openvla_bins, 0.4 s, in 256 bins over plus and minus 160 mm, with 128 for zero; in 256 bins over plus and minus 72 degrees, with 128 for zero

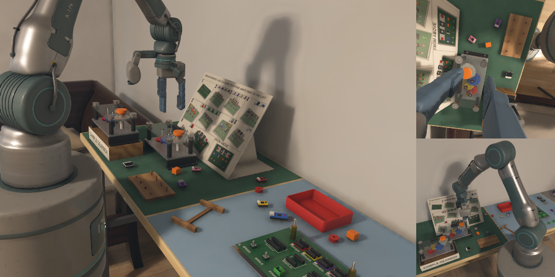R -140 -100 1288, -5 94 34, -92 9 -38, 44. Base. Camera 1363, 5 -94 -35

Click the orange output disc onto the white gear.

done
